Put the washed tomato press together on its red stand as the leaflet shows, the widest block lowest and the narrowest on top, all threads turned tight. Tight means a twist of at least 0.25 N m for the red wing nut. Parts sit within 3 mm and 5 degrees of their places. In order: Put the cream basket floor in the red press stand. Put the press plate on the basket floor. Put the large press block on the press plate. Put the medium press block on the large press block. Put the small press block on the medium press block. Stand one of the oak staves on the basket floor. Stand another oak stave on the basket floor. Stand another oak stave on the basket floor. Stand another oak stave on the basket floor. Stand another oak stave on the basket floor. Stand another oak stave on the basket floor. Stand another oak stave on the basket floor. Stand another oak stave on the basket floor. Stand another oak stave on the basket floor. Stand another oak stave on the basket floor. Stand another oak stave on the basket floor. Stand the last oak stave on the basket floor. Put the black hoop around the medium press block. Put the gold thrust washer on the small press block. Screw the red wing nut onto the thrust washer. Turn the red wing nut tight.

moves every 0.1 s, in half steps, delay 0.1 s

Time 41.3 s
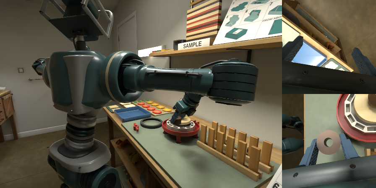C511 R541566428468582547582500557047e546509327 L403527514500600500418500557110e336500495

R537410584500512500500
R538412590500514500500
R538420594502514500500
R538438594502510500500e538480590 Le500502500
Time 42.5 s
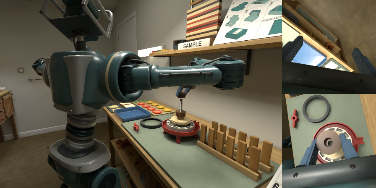C511 R556544465475581552590499545047e564507362 L403527514500600500418500557110e336501495

hold
R498506500
R498514500
R500518500
R500520500
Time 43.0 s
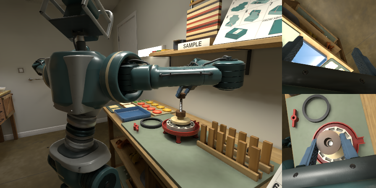C511 R556546465475582552590499545047e564507362 L403527514500600500418500557110e336501495

R500526498
R500532498
R500546500
R500560500
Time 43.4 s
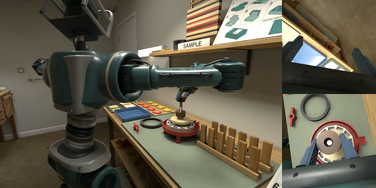C511 R556551465475581552590499545047e564509361 L403527514500600500418500557110e336501495

R500560500
R500550500
R500536500
R500522500
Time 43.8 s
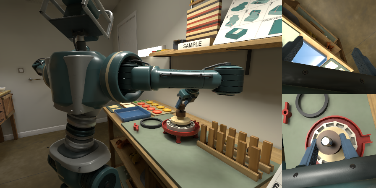C511 R556562465475581552590499545047e564512362 L403527514500600500418500557110e336501495

hold
R500502500
hold
hold
R500500500500500500517
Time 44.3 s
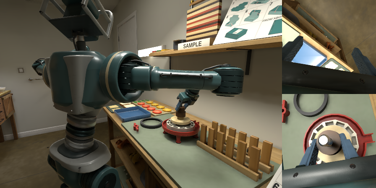C511 R556566465475581552590499545047e564513362 L403527514500600500418500557110e336501495

hold
hold
hold
hold
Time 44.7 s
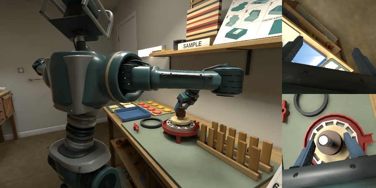C511 R556566465475581552590499545064e564513362 L403527514500600500418500557110e336501495

hold
R502494498
R504482494
R508466488
R513452483
R533456473496506500500
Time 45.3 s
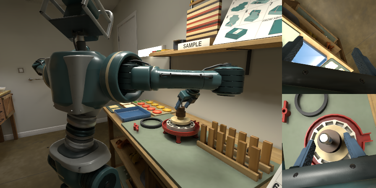C511 R557563465475581552590499544064e563512360 L403527514500600500418500557110e336501495

R562478461494516498500
R588504452488532496500
R608524444480552495500e493490476 Le500500500
R617536439474568497500
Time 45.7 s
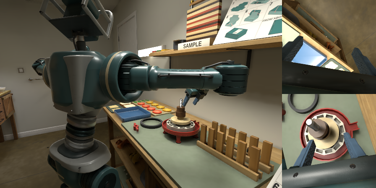C511 R569557456483584551594500533064e562510354 L403527514500600500418500557110e336501495

R619538437470576497500
R617538435468576501500
R615538435470576507500
R609544430472578511500
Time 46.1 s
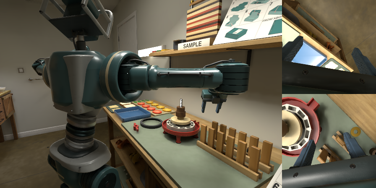C511 R592564445505592538599500487064e562509354 L403527514500600500418500557110e336501495

R599552426473578513500
R587560424475576517500e512508553
R577566423479572519500e511514563
R565566427483558517500
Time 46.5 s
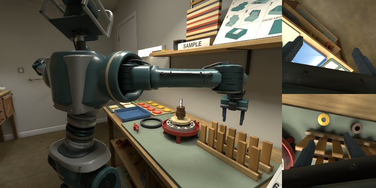C511 R617576427509599511571502430064e564511364 L403527514500600500418500557110e336501495

R551566434490538512500
R536554449496520506500
R523536469498508502500
R513520485
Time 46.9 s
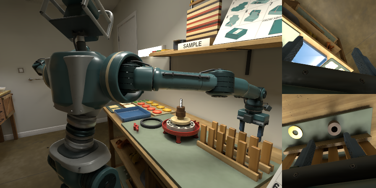C511 R628589413500600501545501411064e565517375 L403527514500600500418500557110e336501495

R504508494
hold
hold
R500510500
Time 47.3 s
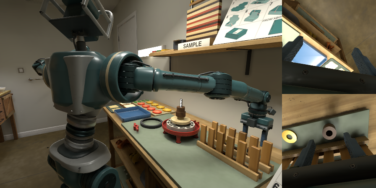C511 R630592411500600501545501411064e565519377 L403527514500600500418500557110e336501495

R500522500
R500540500502502498500
R500552498
R500550498
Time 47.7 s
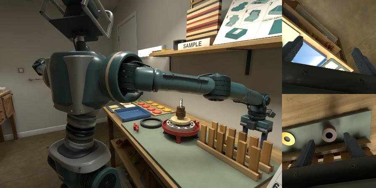C511 R630595412500600501545501411064e565521378 L403527514500600500418500557110e336501495

R500540500
R500528502
R500520500500500500460
R500510500500500500460
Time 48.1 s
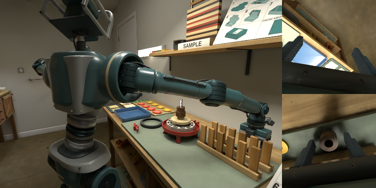C511 R630605411501600502544501410064e564526382 L403527514500600500418500557110e336501495

R500502500500500500460
R500500500500500500460
R500500500500500500460
R500500500500500500464
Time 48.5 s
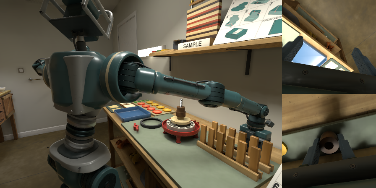C511 R630607411501600502544501410036e563528383 L403527514500600500418500557110e336501495

R500498500
R500486500
R498470502
R489444514500496500500
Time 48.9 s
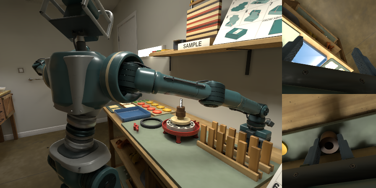C511 R630606411501600502544501410036e564527382 L403527514500600500418500557110e336501495

R479422529500490500500
R466408549500478500500
R453404562498466502500
R441408570498456502500
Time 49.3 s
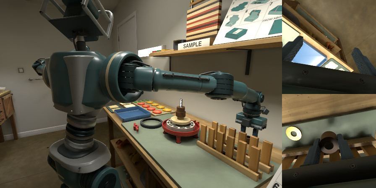C511 R625590417501600502551501414036e565517374 L403527514500600500418500557110e336501495

R433414571500450502500
R423422569500446502500e500466494 Le500500500
R415428567500444502500e498466498
R407434564500446502500
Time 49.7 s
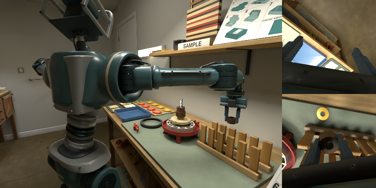C511 R611571432501600501579500438036e565509371 L403527514500600500418500557110e337501495

R403438562500446502500
R401442560500446502500
R399442560500446502500
R399442560500446500500
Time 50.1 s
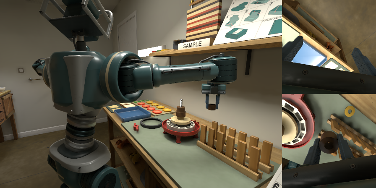C511 R590557445501600501597499475036e565504373 L403527514500600500418500557110e337501495

R400444558500450500500
R404446556500460502500
R412456552500470502500e494472550
R428478543500482502500
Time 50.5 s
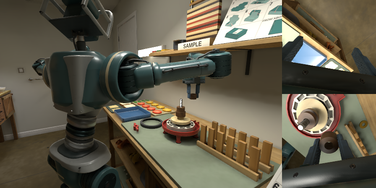C511 R569545457501600501599499511036e565500382 L403527514500600500418500557110e336501495

R449502530500492500500
R473518515
R492522506
R498516500
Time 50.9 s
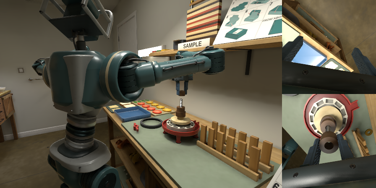C511 R557544464501600501598499520036e564497389 L403527514500600500418500557110e336501495

hold
hold
hold
R502506500
R502514502
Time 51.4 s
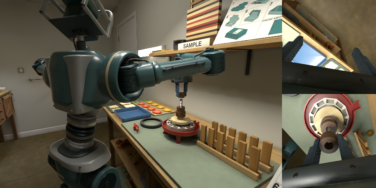C511 R557546464501600501598499520036e564498389 L403527514500600500418500557110e336501495

R502520500
R500520500
R500526500
R500532500
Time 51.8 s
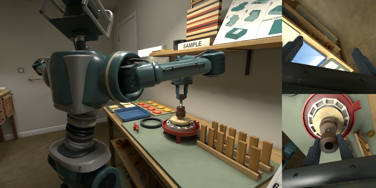C511 R557549464501600501598499520036e564500388 L403527514500600500418500557110e336501495

R500540500
R500544500
R500536500
R500522500
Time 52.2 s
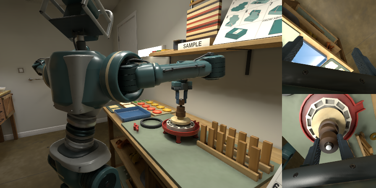C511 R557558464501600501598499519036e565503389 L403527514500600500418500557110e336501495

R500510500
hold
hold
R500502500500500500518
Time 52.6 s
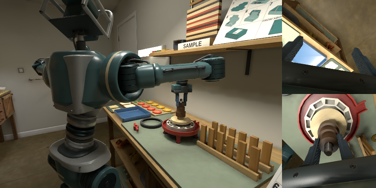C511 R557560464501600501598499519036e565504388 L403527514500600500418500557110e336501495

hold
R500500500
hold
R500492500
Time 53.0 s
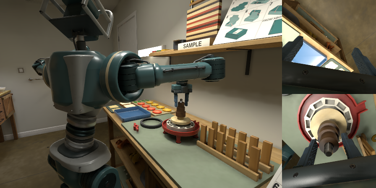C511 R557561464501600501598499519054e565504388 L403527514500600500418500557110e336501495

R500480500
R502462498500498500476
R504442494
R511446480500498500500
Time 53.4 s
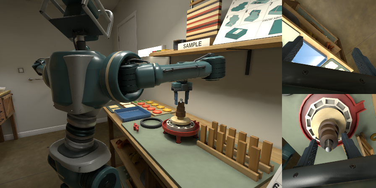C511 R557556464501600501598499520051e565503388 L403527514500600500418500557110e336501495

R522468463500494500500
R536502443500488500500
R547532428500482500500
R551554418498480502500
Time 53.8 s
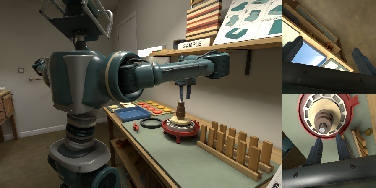C511 R560549458501600501597499524030e565501380 L403527514500600500418500557110e336501495

R552566414498478502500e493522418
R549568420500478500500e489516421
R545560428500482500500
R534546445500490500500
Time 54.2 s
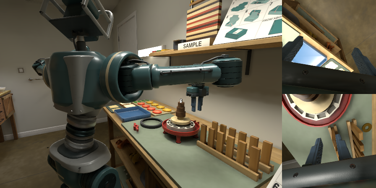C511 R573563439500600501592500540030e564506363 L403527514500600500418500557110e336501495

R524532463500496500500
R513516481
hold
hold
